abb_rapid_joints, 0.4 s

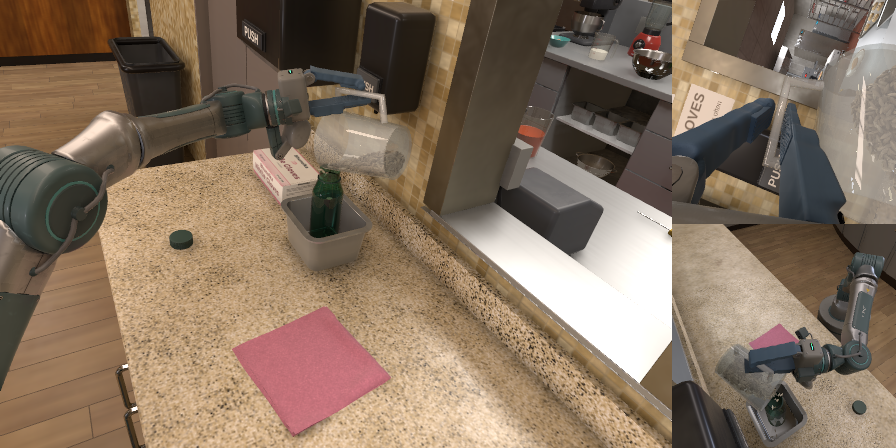R joints -39 37 63 -107 64 16, 767 317 381, 91 -37 19, 17 -9 -98, 13. Torso joints 19. Camera 304 -372 668, 44 69 -57, 87 -48 9
MoveAbsJ [-38.6,36.5,62.8,-107.5,63.5,15.6], vmax, fine, tool0;
g_MoveTo 13.0;
Set_torso [19.4];

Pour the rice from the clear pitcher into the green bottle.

MoveAbsJ [-38.6,45.7,39.9,-88.4,62.2,-18.0], vmax, fine, tool0;
g_MoveTo 0.0;
